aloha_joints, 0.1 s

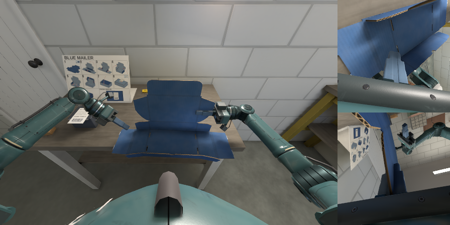R joints 35 36 -32 73 135 -74 96, 512 -135 983, 4 100 -1, -100 4 8, 2. L joints 44 51 -43 95 100 -81 0, 457 192 941, -5 -66 -75, -48 -64 60, 0. Torso joints 417. Base. Head 0 43. Camera 108 1 1351, 73 0 -68, 0 -100 0
[0.766, 0.886, -0.744, 1.652, 1.753, -1.419, 0.008, 0.00, 0.609, 0.625, -0.566, 1.269, 2.352, -1.284, 1.677, 0.02, 0.417, 0.000, 0.000, 0.000, -0.001, 0.750]

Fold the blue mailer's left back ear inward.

[0.791, 0.783, -0.718, 1.333, 1.865, -1.450, 0.016, 0.00, 0.597, 0.613, -0.584, 1.226, 2.331, -1.297, 1.659, 0.00, 0.416, 0.000, 0.000, 0.000, 0.000, 0.750]
